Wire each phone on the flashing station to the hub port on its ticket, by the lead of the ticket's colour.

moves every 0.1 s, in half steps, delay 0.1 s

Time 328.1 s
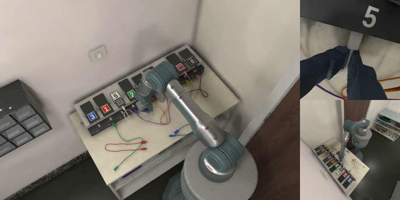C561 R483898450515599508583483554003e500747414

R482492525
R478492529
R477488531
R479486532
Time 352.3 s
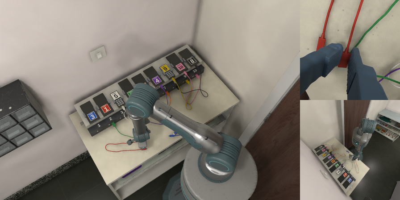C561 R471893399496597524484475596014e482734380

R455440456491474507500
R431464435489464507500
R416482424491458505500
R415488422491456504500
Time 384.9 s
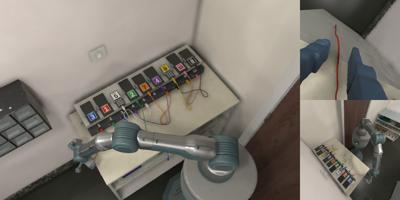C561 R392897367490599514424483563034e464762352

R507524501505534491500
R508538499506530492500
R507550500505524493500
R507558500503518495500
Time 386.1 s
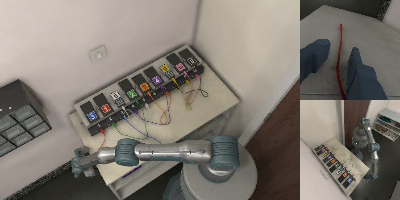C561 R395924367506597522449484585034e463797348

R505502494
R507496494
R507496494
hold
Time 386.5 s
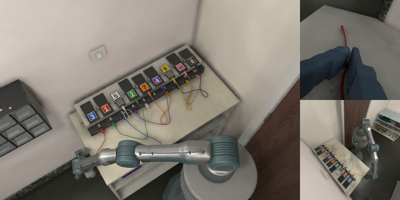C561 R396926366506597522449484585001e463799348

R503494499
R502484501499500502500
R502470501
R502452501499498502500
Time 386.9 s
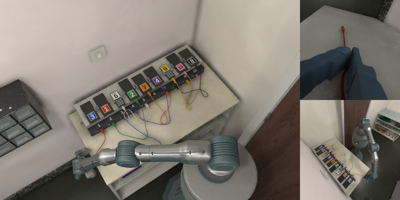C561 R396926365506597522449484585001e463798348

R502438501499496502500
R499420502
R498408504499498502500
R499404506496496503500
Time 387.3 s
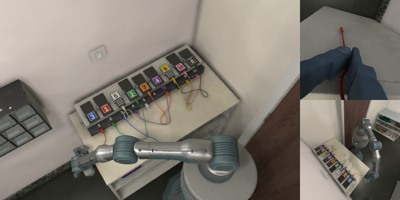C561 R395914366504598521448484584001e462784348

R503404508496492503500
R509408513497484501500
R515412519497476501500
R523418524495472502500
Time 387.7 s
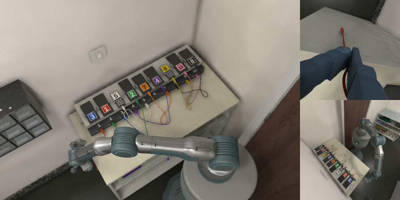C561 R395895367501598519443484581001e463764350

R523420527493468503500
R525420527494466501500
R524420527494466501500
R524420528494468500500
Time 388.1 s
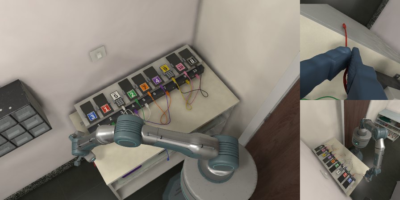C561 R399879373495599515427486567001e469746355

R525420529493468501500
R526420528494466499500
R526422525494466499500
R524430523494470499500
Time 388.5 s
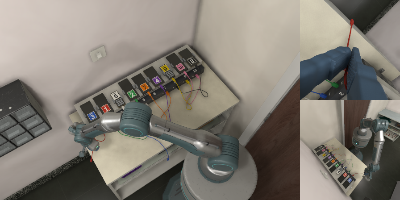C561 R403863379491599509413488548001e477731360

R520440519496476500500
R514458515497482499500
R510470509497488499500
hold
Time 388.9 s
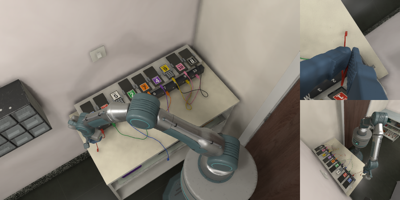C561 R407851383490599504406489532001e483723363

R504492500
hold
hold
hold
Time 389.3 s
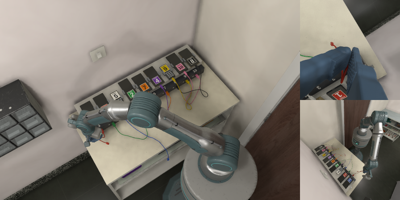C561 R407849383490599503405490530001e484722363

hold
hold
hold
hold
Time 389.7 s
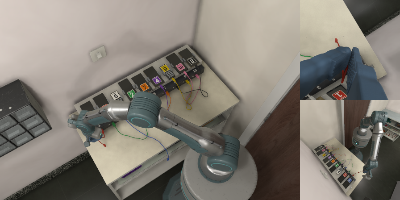C561 R407849383491599503405490530001e484722363

hold
hold
hold
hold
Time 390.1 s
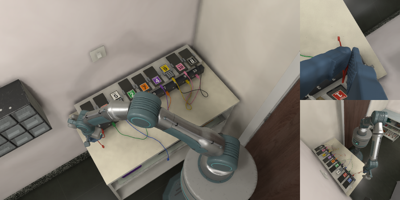C561 R407849383491600503405490530001e484722363

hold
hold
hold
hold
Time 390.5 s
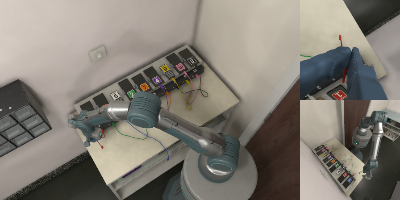C561 R407849383491600503405490530001e484722363

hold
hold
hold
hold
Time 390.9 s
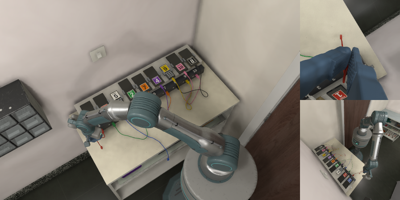C561 R407849383491600503405490530001e484722363

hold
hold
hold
R498502494
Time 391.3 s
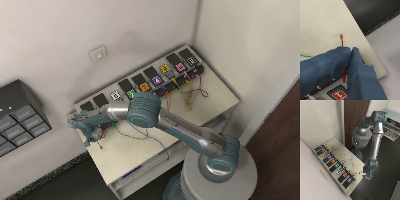C561 R407849383491600503405490530001e484722363

R491506488
R486510484
R485510482
R496514482501498502500
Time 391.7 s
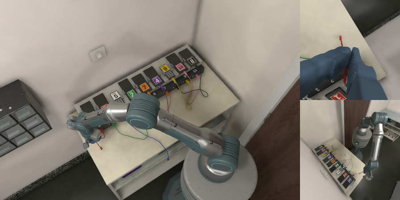C561 R405851382491600503405490530001e483724362

R508518486501498504500
R523522494502498506500
R537524497502498506500
R551528498502496506500
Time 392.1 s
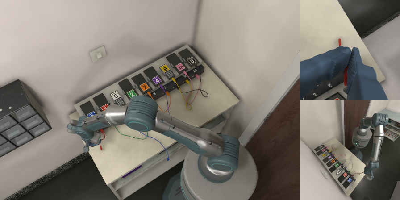C561 R406855379489599504405488529001e482725361

R557534498502496506500
R564538500503494508500
R568542501503494508500
R570546501505494507500
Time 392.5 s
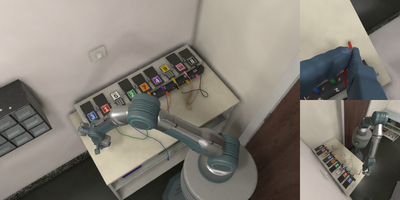C561 R417863379484599505405483525001e484722362

R570552501507492508500
R570556499505490509500
R571560497501492510500
R567562499499492509500
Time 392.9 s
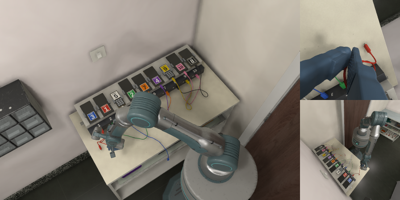C561 R431873379478597507405477519001e483723364

R565564498499492509500
R558564499499492509500
R556562498498492509500
R550558500500492506500
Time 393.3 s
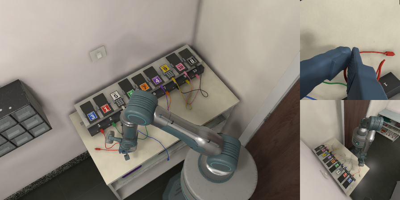C561 R443887379471596505405470514001e480731370

R544552500502492506500
R533538501501494504500
R523524500500498502525
R512510499
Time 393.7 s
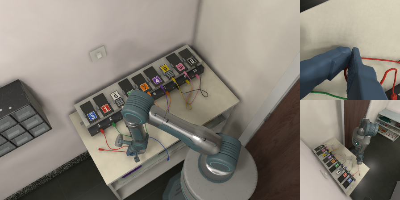C561 R452898379467594503406466509001e476741376

R506502499500500500500
hold
hold
hold
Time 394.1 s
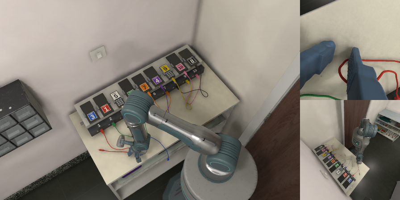C561 R453900379466594503406466509026e476743377

hold
R502494500
R502492500
R504484501500498498500
R508474500499496496500
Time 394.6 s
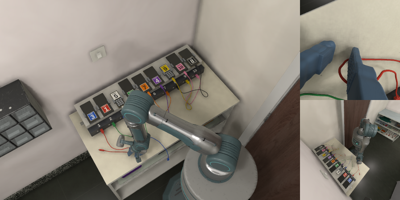C561 R453899379466594503406466509026e476742377

R510456500499494494500
R512446497498492492500
R510450498501492494500
R510466498501494494500
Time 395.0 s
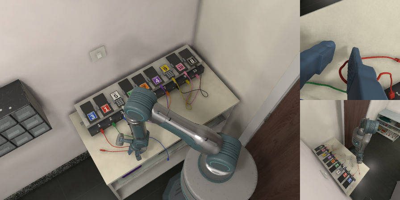C561 R454892379470595501405470505026e480734376

R506482499
hold
hold
hold
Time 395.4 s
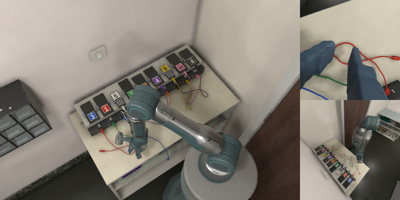C561 R455887379473596501404473502026e483730375

R492498501508488501500
R479498505518474501500
R465498508531460502500
R457496511538452506490
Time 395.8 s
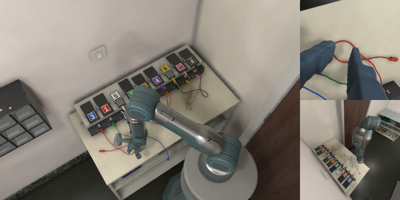C561 R453887380472596504404472492026e482730373

R450496514542448510500
R448496515543446514500
R449496513541444518500
R447494512538444521500
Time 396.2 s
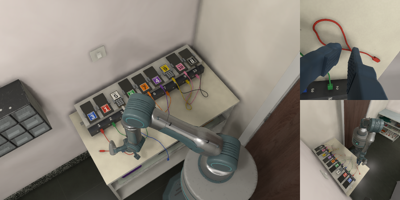C561 R443887382462591519416475452016e478733367

R447494509535446526500
R446492509532446530500
R446494507529446534500
R445492507526446536500
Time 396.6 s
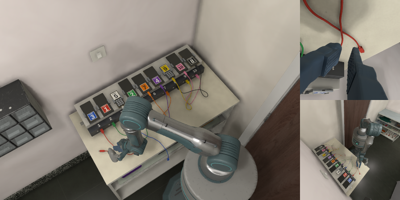C561 R431887385440577521446480418016e474741370

R448496506522446539500
R452498504518448539500
R469510502512460530500
R486516500505474520500
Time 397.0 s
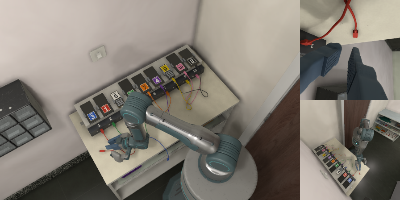C561 R420886386417556505485486402016e474754383

R497512497501488510500
R501504499
hold
R503498500
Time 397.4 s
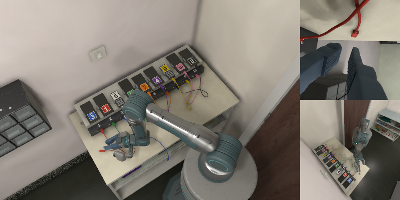C561 R418889386412548496498488401016e475762388

R500498500
R493502496
R482506493500498500500
R468512489
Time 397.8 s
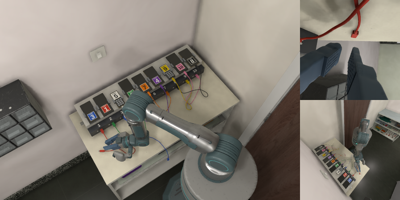C561 R417890385413548496498488401016e474762388

R462518486500496497500
R468524486
R481528491
R496526496
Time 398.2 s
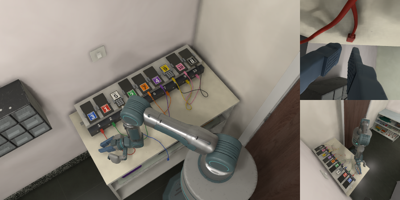C561 R409895383413550494500488401016e472766385

R500518500
R503510503
R503504503
R504502501500500500484
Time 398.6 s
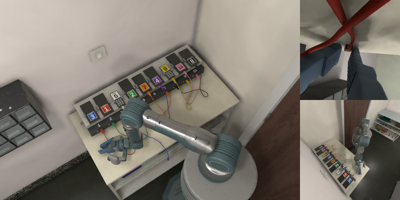C561 R409898383413549494500488401016e471771384

R504504501
hold
hold
hold
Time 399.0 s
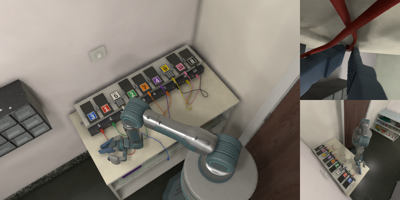C561 R409898383413549494500487401010e471771385

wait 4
R503500500
R503494500
R504486501
R503474500
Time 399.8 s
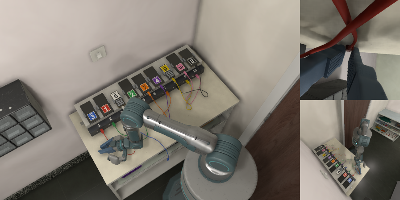C561 R409898383413549494500488401010e471771384

R504468499
R503468497
R501478499
hold
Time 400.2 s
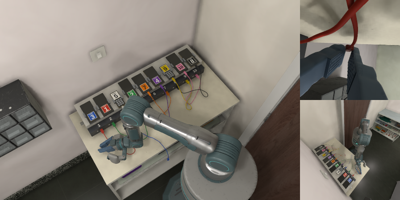C561 R409893383413550494500488401010e472766384

R503498500
hold
R503494500
R503482500500504500500
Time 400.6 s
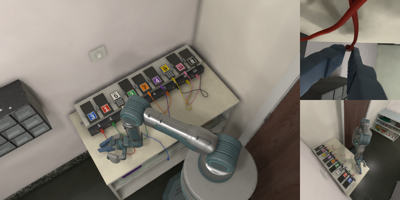C561 R409892383413549494500488401010e472765384

R504468504500510500500
R512452522500524500500
R522442547499538501500
R534446575500550503500
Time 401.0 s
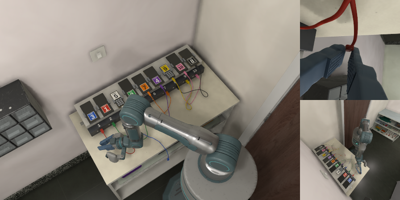C561 R410886386413550504488487401010e472759382

R545456595501558503500
R551462605501564503500
R552464607499564502500
R550466603500562500500
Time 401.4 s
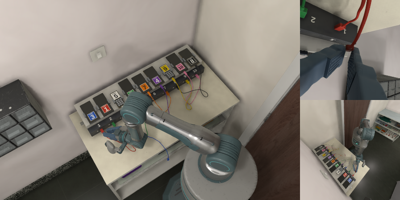C561 R419877406421548537451486414010e474751380

R544470596500558500500
R525476582502550500500
R507486566502538500500
R493492546500522500500
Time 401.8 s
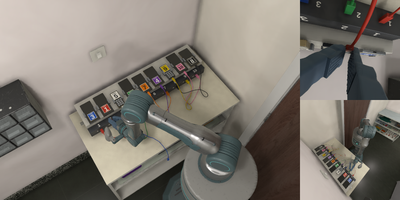C561 R425872424440549563423487437010e476746379

R489496530
R494496516501502502500
hold
hold
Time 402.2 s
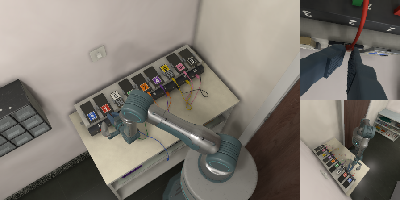C561 R423872430444548567419486443010e476746379

hold
hold
hold
R500504500502500499500
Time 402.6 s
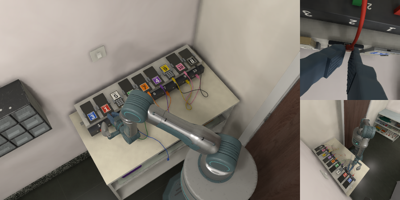C561 R423872430444548567419486443010e476746379

R498510501
R498512501
R500508500501500502500
R501502502
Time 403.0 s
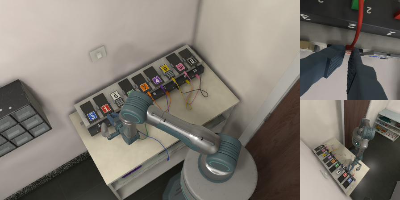C561 R422874430444548568419487442010e475748379

R499498504
R500496506
R500496506499500503500
R504496505
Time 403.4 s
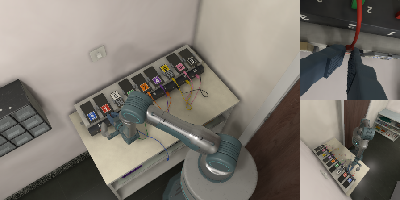C561 R422874431444547568419487442010e475749380

R507498506
R502498506
R500498504
R498496505499502503500
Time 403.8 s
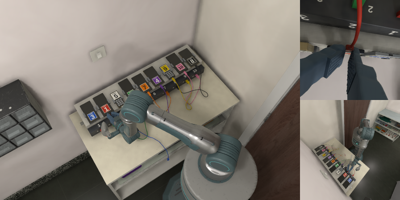C561 R422874431443547567420485442010e475750381

R496496510498500505500
R495496513496500506500
R492496517497500508500
R490496520500500504500
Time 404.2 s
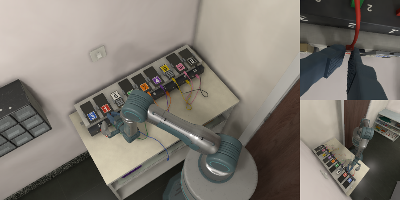C561 R422874432442548566420482443010e475749382

R487498522504500498500
R489496517506502494500
R488496517508502494500
R489498517507500497500
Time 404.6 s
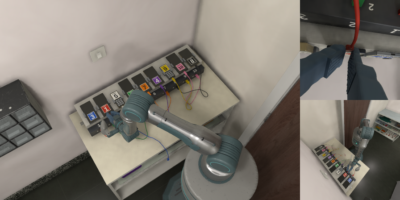C561 R421874433444549567419485443010e476749382

R491498518
R497498511
R501498502
R504498499
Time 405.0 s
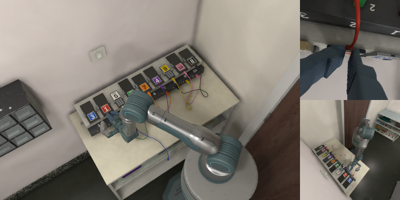C561 R421874432444548568419487443009e475749381

R505498496
hold
hold
R504498499500500500510
R502498499500500500507
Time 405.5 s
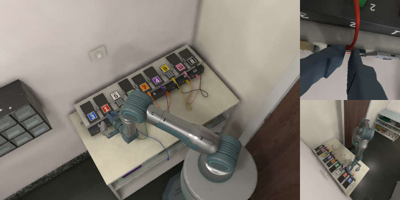C561 R421874432444547568419487443010e475750381

hold
R502494499500500500504
R509484494497498499500
R516472487495498498500
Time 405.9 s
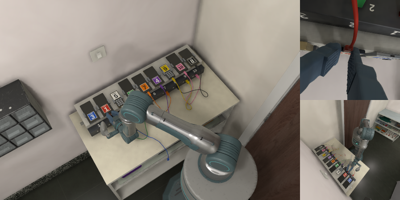C561 R421874432444547568419487443017e475750381

R531462468490494497500
R544460445486488494500
R559472423481484488500
R569492414474482483500
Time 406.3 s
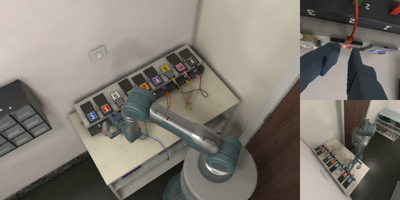C561 R426868426443553563421485440018e479739379

R584512424468486481500
R600526445467490479500
R610532463466494477500
R614534470465498477500
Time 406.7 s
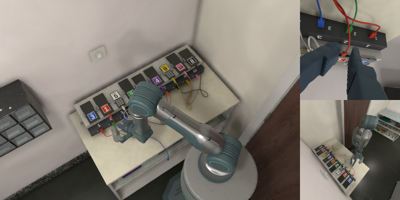C561 R443869411445571545425483436018e485728379

R616530472466500477500
R616526466468502479500
R614526461470502479500
R610528456471502477514
